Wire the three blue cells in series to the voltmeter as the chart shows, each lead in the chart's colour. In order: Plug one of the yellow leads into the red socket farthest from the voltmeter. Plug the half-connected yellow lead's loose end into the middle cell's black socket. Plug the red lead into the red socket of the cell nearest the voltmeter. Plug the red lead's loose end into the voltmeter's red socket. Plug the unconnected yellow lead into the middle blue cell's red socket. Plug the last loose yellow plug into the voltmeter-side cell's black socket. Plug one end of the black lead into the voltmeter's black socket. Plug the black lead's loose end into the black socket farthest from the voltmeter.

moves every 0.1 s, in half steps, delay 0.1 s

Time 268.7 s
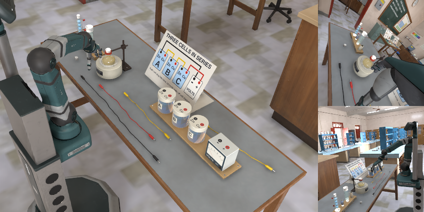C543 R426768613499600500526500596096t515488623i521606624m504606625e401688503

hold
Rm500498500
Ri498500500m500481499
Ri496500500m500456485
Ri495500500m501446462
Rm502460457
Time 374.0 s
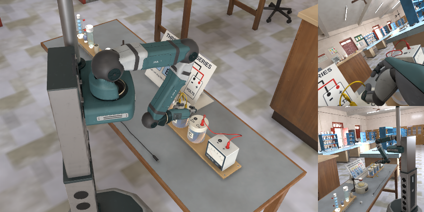C543 R547781551533532589594499465012t518527607i518566608m506543571e536687534

R473480516453480519500
R469486516452472504500
R467492516455464491500
R467498514457462483500
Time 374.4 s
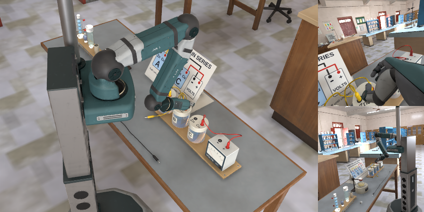C543 R541777553515563576597504477012t518528607i518566608m506544574e533664536

R467500514460460477500
R467502514464460475500
R463504515464460475500
R461508517466458474500
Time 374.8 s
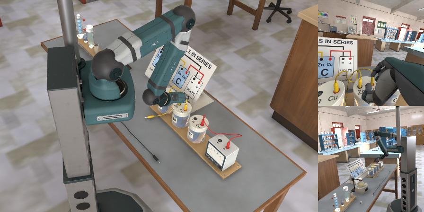C543 R533778555508582557599485508012t518528607i518566608m506544574e529659540

R459512519466458476500
R457518521468458480500
R458520523471460484500
R456526523473462490500
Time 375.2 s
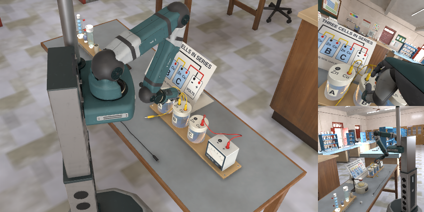C543 R525781557509592537586474544012t518528607i518566608m506544574e523659546

R452530526473464494500
R448538530474464498500
R444544532474466502500
R442548532474468506500
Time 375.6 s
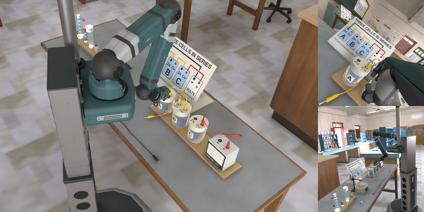C543 R515788562507598520568481570012t518528607i518566608m506544574e515660554

R444546532476470506500
R454538527480474505500
R465526521486482503500
R481512511494490502500
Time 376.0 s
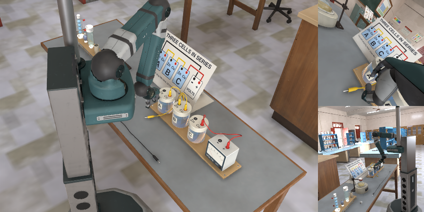C543 R503798567501600503551497586012t518528607i518566608m506544574e505662562

R492504505
hold
hold
hold
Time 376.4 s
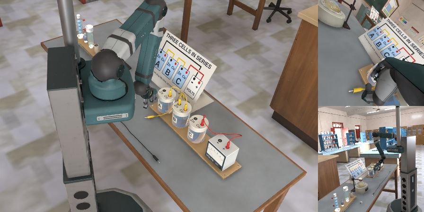C543 R501800569500600500547500588012t518528607i518566608m506544574e502662563

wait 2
R497508516500492496500
R494520529497482492500
R493532519489470487500
R494542502481460481500
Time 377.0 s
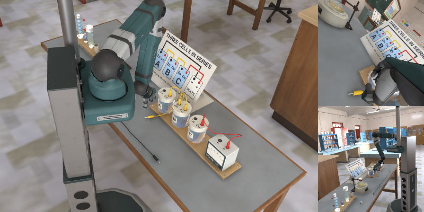C543 R500802572503600500541499591012t518528607i518566608m506544574e501664565

R497544490478456478500
R501538484482456475500
R505530486494460472500
R509524489504466470500
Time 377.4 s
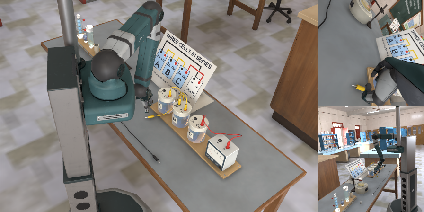C543 R501811570521597489511508599012t518528607i518566608m506544574e499671566

R516520493512472467500
R518522495514478469500
R516534497510486477500
R514544499505494488500t500505500i500495500
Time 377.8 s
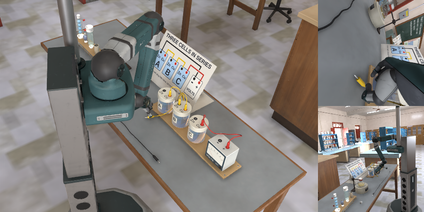C543 R504815569545589503490502600012t518528607i518566608m506544574e500683567

R508538499
R502526500i501495500
R500514500i501495500
Ri501495500
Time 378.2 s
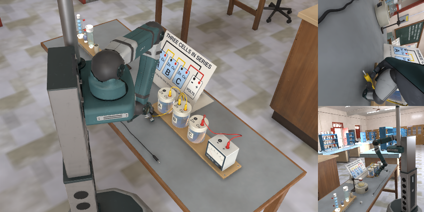C543 R507823569550587506488500599006t518532607i518562608m507544574e501692565

Rt500502500i500495500
Rt500503500i500498500
Rt500503498i500497498m500500499
Rt501508495i502492495m500500497
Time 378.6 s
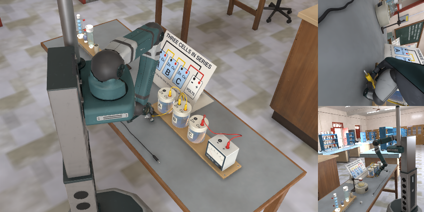C543 R506824569550587506488500599002t517534607i518557608m507544574e501693565

Rt502512493i503488493
Rt501507496i501493496m500500497
R500500498500500500500t501507496i499493496m500500497
Rt501509495i498492496m500500497
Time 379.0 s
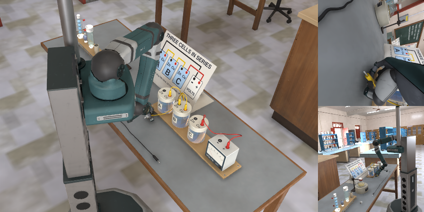C543 R507823570549587506488500599000t518535605i522556606m507544571e501693565

Rt501505498i500495498m500500497
R500498498500502502500t501502499i501497499m500500497
R500498496501508508500m500500497
R497500492499516516500t500503498m500500497
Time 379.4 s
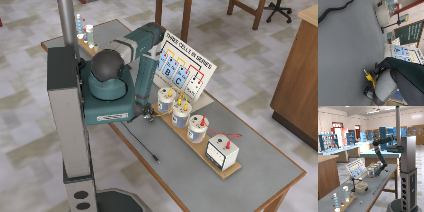C543 R507824569549587506488500599000t518535606i519556607m507544567e501693565

R497500488500526526500t500505498i501494498m500500497
R497500486500536532500
R497500484504542534500m500501498
R495500484506544534500
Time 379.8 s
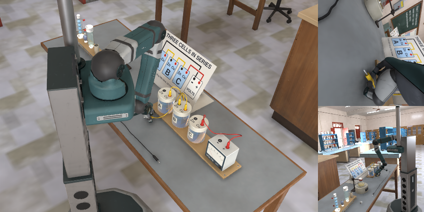C543 R505824567533594498508500600000t518535606i519556607m507544563e503690565

R495500484508546533500
R497500484510546531500
R497500486514546529500
R497500490516546527500
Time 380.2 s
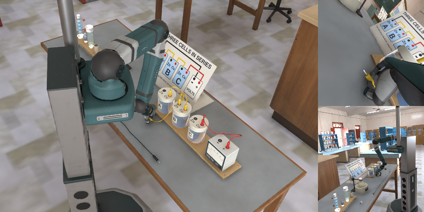C543 R503824563507600497541500591001t518534606i519556607m507545562e506688563

R500502494520546527500
R500502496522546524500
R500502496526546524500t501506497i501494497
R500502496528544522500i500494497
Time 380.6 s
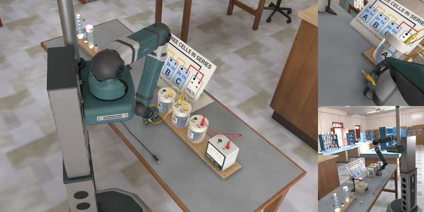C543 R502824563488599512570500571001t518535606i519556607m507545562e509691561

R500502498530540520500t501507497i500493497
R502500498529536518500t501506498i500494497
R502500498525528512500t501507497
R500500498517516507500t501505498i501495497
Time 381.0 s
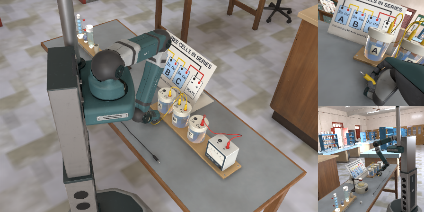C543 R502824563480591537589500546000t518535606i519556608m507545562e509698560

R500496498508508503500
R500490500t501505498i501494497
R500480500
R500470500
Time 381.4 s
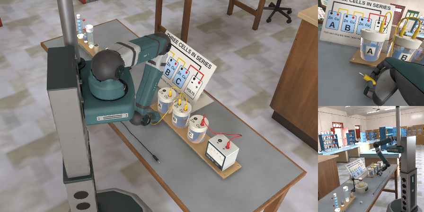C543 R502823563480587546592501539000t518536606i519555607m507545562e509700559

R500462500
R500460500
R500474500
hold
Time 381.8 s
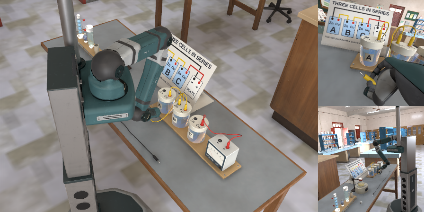C543 R502815563480587546592500539000t518535606i519555608m507545562e510693560

hold
hold
hold
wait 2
R500514500
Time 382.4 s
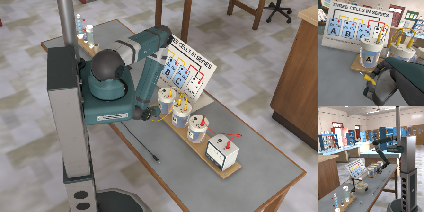C543 R502814563480587546592500539001t518534606i519555608m507545562e510692560

R500528500
R500536500
R500536498t500505498i501495497
R500530498t500502499i500498499
